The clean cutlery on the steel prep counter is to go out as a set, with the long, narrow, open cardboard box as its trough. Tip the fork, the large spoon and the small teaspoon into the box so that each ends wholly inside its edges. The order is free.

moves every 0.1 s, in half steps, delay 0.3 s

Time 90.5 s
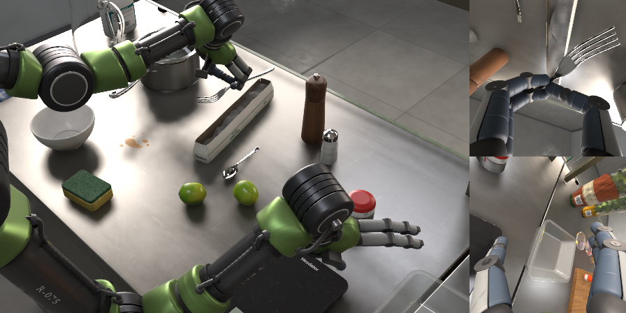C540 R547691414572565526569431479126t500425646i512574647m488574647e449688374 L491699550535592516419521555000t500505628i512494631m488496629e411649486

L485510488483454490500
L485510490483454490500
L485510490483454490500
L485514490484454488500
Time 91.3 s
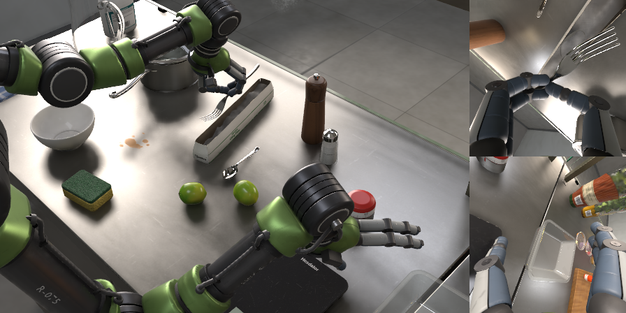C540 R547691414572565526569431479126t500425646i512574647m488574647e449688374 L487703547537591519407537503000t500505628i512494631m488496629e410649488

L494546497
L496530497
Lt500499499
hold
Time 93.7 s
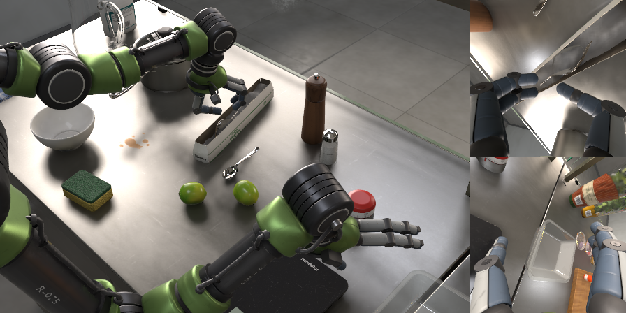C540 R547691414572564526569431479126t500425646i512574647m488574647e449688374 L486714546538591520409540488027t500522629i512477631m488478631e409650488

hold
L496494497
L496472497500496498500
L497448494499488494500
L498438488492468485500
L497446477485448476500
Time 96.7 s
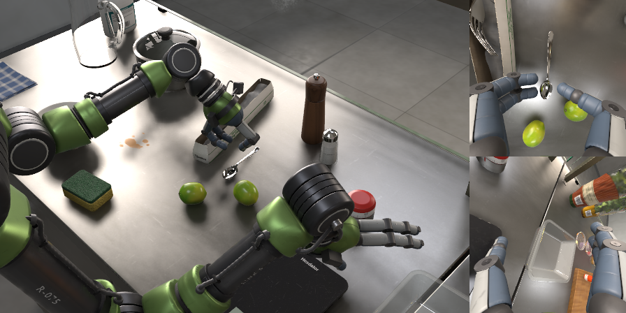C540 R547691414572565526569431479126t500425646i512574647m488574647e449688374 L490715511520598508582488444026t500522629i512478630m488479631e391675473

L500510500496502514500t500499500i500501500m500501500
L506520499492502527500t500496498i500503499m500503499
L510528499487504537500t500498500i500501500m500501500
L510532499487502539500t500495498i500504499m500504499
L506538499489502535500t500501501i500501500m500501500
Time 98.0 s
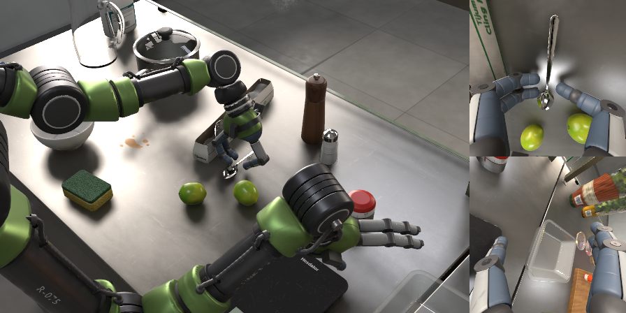C540 R547691414572565526569431479126t500425646i512574647m488574647e449688374 L492727510490599498581507442022t500520629i512481631m488481631e408657480

Li500505500m500505500
L498500500t500495500i500505500
Lt500495500i500505500m500505500
Lt500495500i500505500m500505500
Lt500495500i500505500m500505500
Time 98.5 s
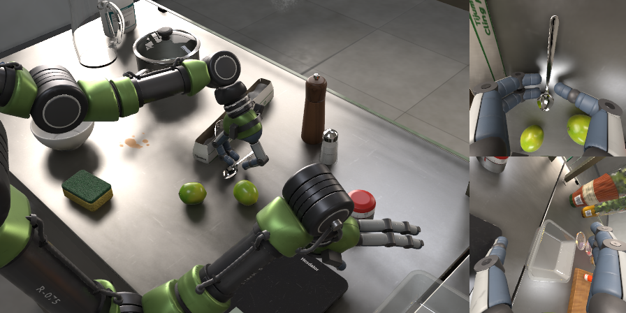C540 R547691414572565526569431479126t500425646i512574647m488574647e449688374 L492727510490599498581507442014t500517629i512485631m488485630e408657480

Lt500495500i500505500m500505500
Lt500495500i500505500m500505500
Lt500499500i500501500m500501500
Lt500497497i500503497m500502498
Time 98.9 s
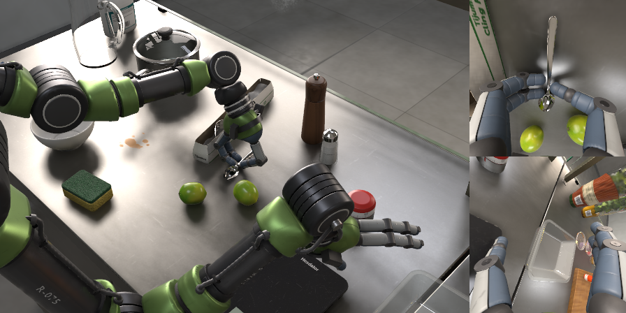C540 R547691414572565526569431479126t500425646i512574647m488574647e449688374 L492727511490599498581507442004t500511629i512490631m488490631e408657480

Lt500493494i500506495m500504496
Lt500491493i500508495m500507496
Lt500492495i500507496m500506497
Lt500496499i500505498m500504498
L494492499t500499501i500502500m500502499
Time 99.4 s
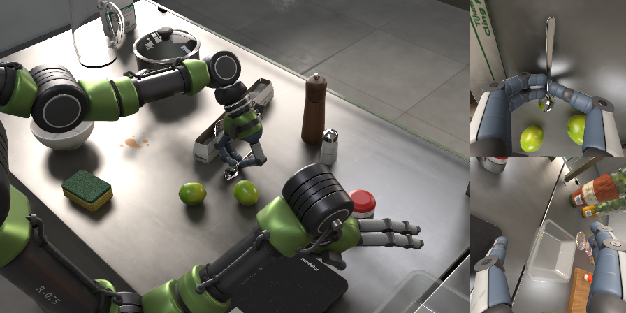C540 R547691414572565526569431479126t500425646i512574647m488574647e449688374 L492727511490599498581507442000t500509628i512491630m488492630e408657480

L494476499t500501502i500501500m500500499
L496460499505500491500t500500501i500502499m500501499
L496446499513500476500
L492440497520500458500t500499499i500502499m500502500
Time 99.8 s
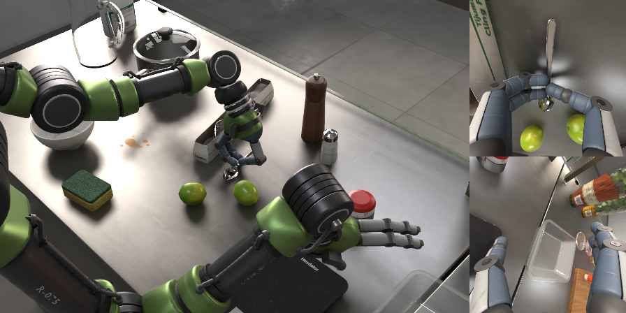C540 R547691414572564526569431479126t500425646i512574647m488574647e449688374 L492727510490599498581507442000t500506627i512492630m488493630e408657480

L489430494526500443500t500498499
L486418496529498431500t500497499i500503499
L488402500532498426500t500496498m500503499
L488388511532498428500i500504499
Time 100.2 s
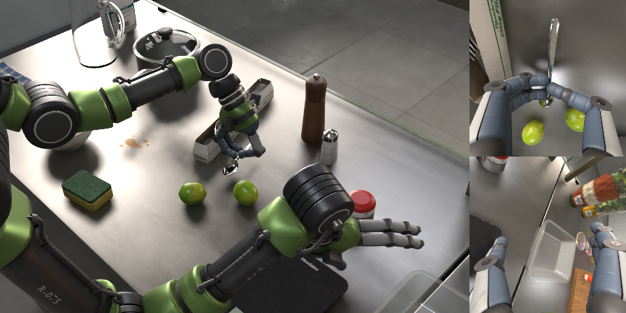C540 R547691414572565526570431479126t500425646i512574647m488574647e449688374 L492719511505600505582499443000t500507628i512493629m488493629e397670475

L493380537529498437500t500495497i500505498m500504498
L497386568523496451500
L504410605518494472500t500494496i500505497m500505498
L507442630515492494500t500493496i500506497
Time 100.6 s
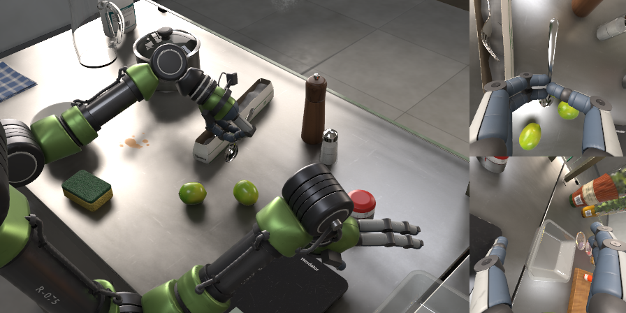C540 R547691414572564526569431479126t500425646i512574647m488574647e449688374 L492703512543587522577477441000t500507628i512493630m488494629e381682467

L511470645510490515500m500505498
L510492647508488529500t500492495i500506496
L511512639507486541500t500491494i500507496m500506497
L510532618506486547500
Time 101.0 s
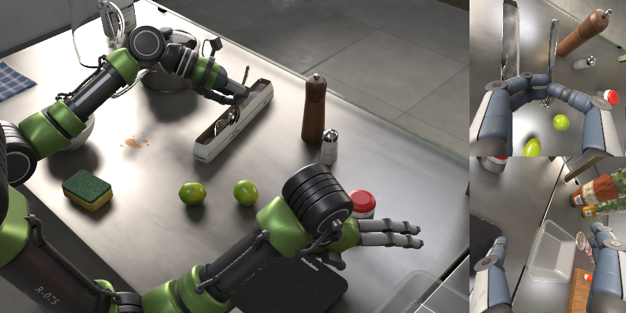C540 R547691414572564526569431479126t500425646i512574647m488574647e449688374 L493689529554578532576472441000t500507628i512494630m488494629e384678475

L508546588506486547500
L504552557505488541500
L500536526502492527500
L499518510502496514500
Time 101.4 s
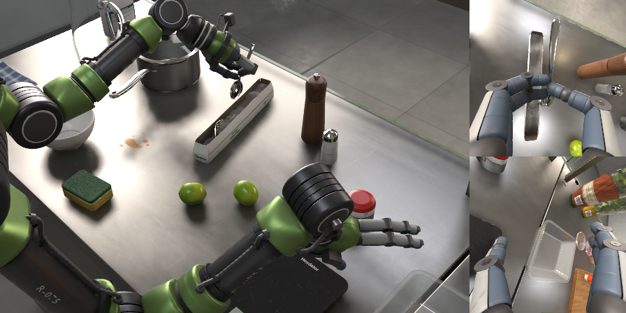C540 R547691414572565526569431479126t500425646i512574647m488574647e449688374 L495692551533586538584492446000t500507629i512494630m488494629e397663488

hold
Lt500494496i500505497m500504498
hold
hold
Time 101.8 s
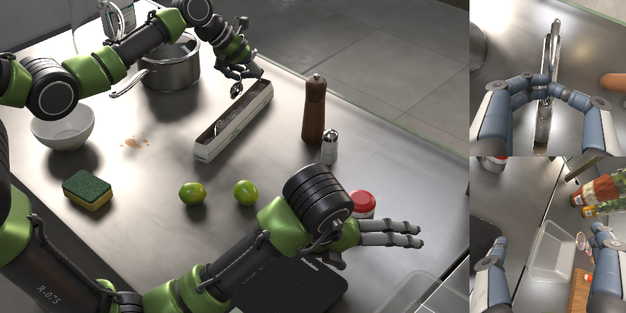C540 R547691414572565526569431479126t500425646i512574647m488574647e449688374 L495698557518590541586506450000t500507629i512494630m488494629e402657490

hold
hold
L498498498
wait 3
L500514502500498498500
L501530504498496498500
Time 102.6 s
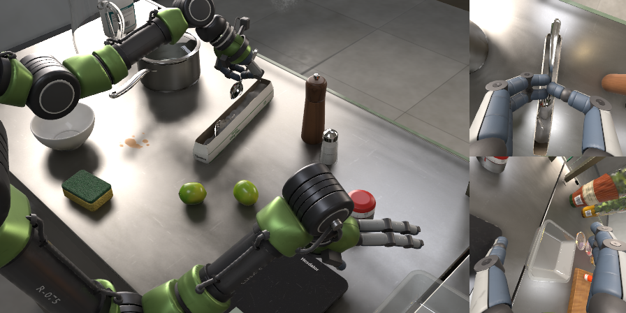C540 R547691414572564526569431479126t500425646i512574647m488574647e449688374 L495698557517590541586506450000t500507629i512494630m488494629e402657490

L501548504498496498500
L501556504498496498500
L500558502
L498554502
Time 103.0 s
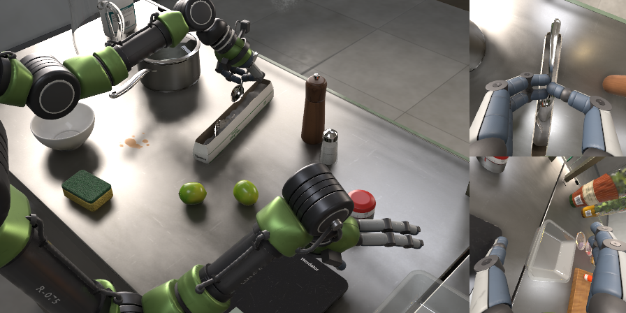C540 R547691414572564526569431479126t500425646i512574647m488574647e449688374 L496702557517590541587505451000t500507629i512494630m488494629e402656490

L496544499
L496534497
L496520497
hold
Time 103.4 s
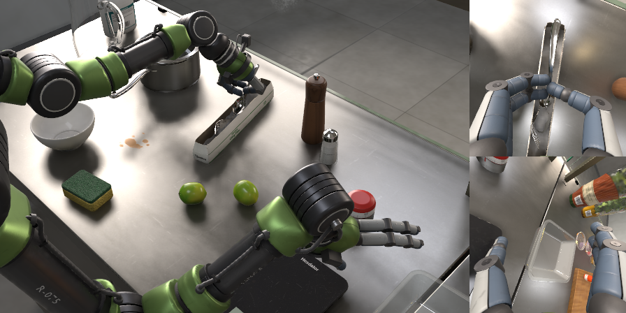C540 R547691414572565526569431479126t500425646i512574647m488574647e449688374 L496711558517590541588505452000t500507629i512494630m488494629e402656490

hold
hold
L496498499
hold
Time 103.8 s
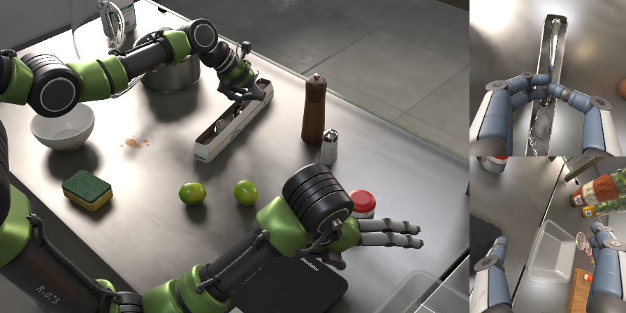C540 R547691414572565526569431479126t500425646i512574647m488574647e449688374 L496714558517590541588505452000t500507629i512494630m488494629e402656490

hold
Lm500504499
Lt500502501i500497501m500496502
Lt500518507i500482506m500482507
Lt500529508i500476507m500474508
Lt500528507i500472506m500474507
Lt500518503m500481503
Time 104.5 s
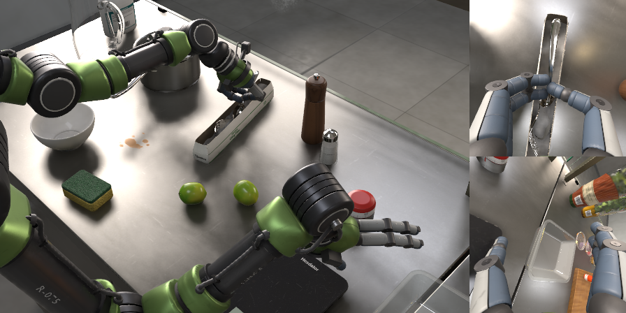C540 R547691414572565526569431479126t500425646i512574647m488574647e449688374 L496714558517590541588505452003t500510630i512491632m488490632e402656490

Li500489501m500483503
Lm500485502
Lm500487502
hold
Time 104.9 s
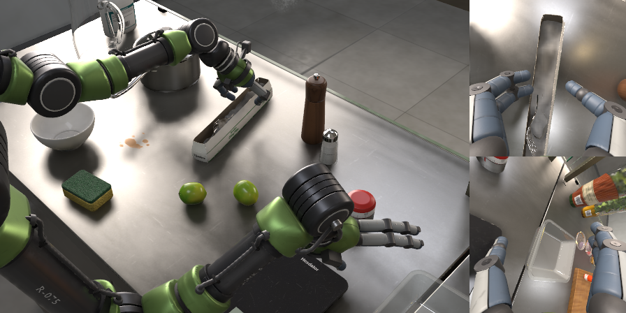C540 R547691414572564526569431479126t500425646i512574647m488574647e449688374 L496714558517590541588505452054t500538637i512464638m488468637e403656490

hold
hold
L496496497m500500501
L493470495m500501500
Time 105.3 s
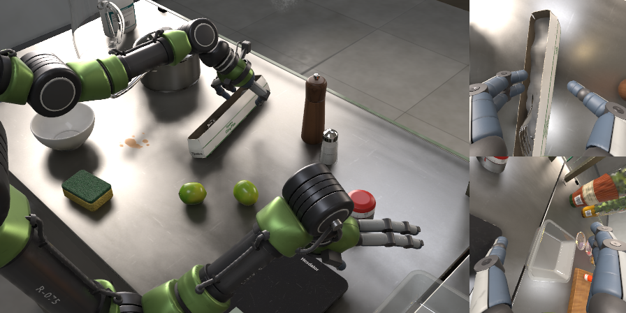C540 R547691414572565526569431479126t500425646i512574647m488574647e449688374 L496714558517590541588505452062t500539637i512463638m488456639e403656490

L485440490500500498500m500503500
L466414479501502492500m500504500
L446402464500502484500m500505500
L424412449499504476500
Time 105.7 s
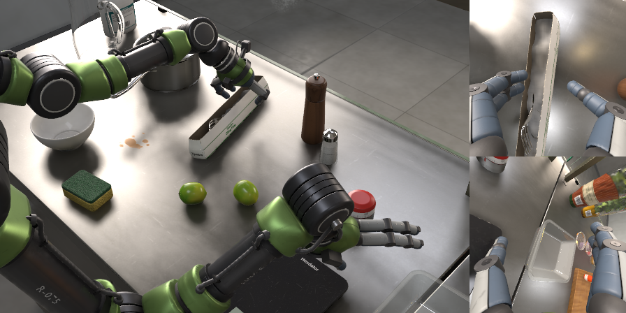C540 R547691414572565526569431479126t500425646i512574647m488574647e449688374 L496711557517590541588505452061t500539637i512463638m488457639e402657490

L408424435500506468500m500502499
L399440428501508464500
L395448427501510462500
L406456433501510464500
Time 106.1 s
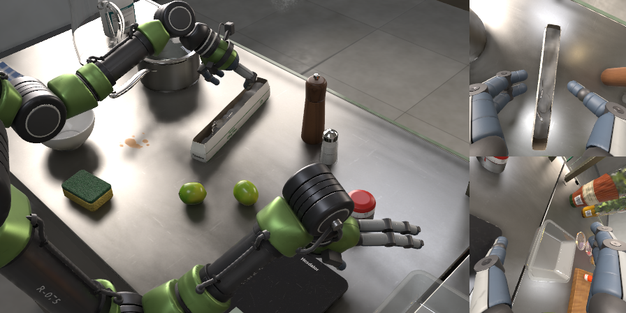C540 R547691414572565526569431479126t500425646i512574647m488574647e449688374 L486696550529587541587494450059t500539637i512463638m488462639e390671483

L421464445500508470500
L449476463499504480500
hold
hold
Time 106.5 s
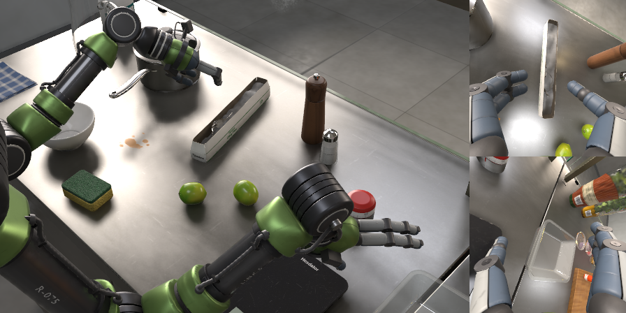C540 R547691414572564526569431479126t500425646i512574647m488574647e449688374 L471688539548579539581478446059t500539637i512463638m488462638e373684473

hold
hold
hold
hold
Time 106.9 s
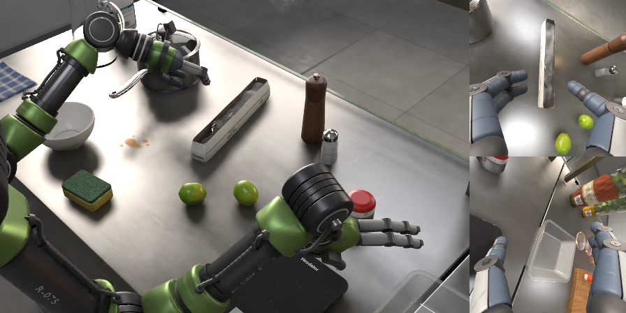C540 R547691414572565526569431479126t500425646i512574647m488574647e449688374 L468687537551577538580474446059t500539637i512463638m488462638e369686470

hold
hold
hold
hold
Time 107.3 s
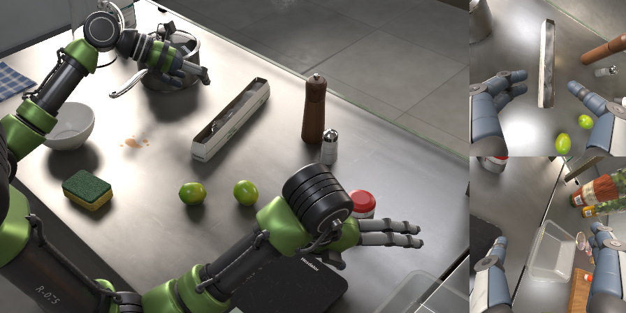C540 R547691414572564526569431479126t500425646i512574647m488574647e449688374 L468687537551577538580474446059t500539637i512463638m488462638e369686470

hold
hold
hold
hold
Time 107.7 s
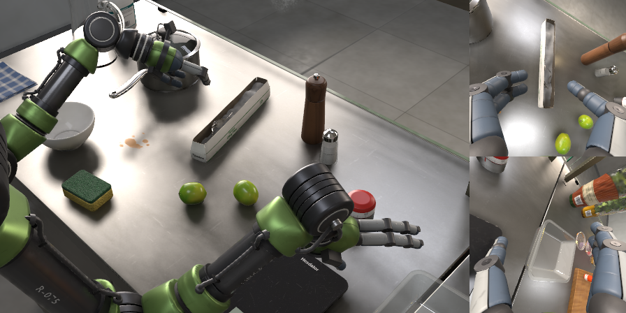C540 R547691414572565526569431479126t500425646i512574647m488574647e449688374 L468687537551577538580474446059t500539637i512463638m488462638e369686470

done
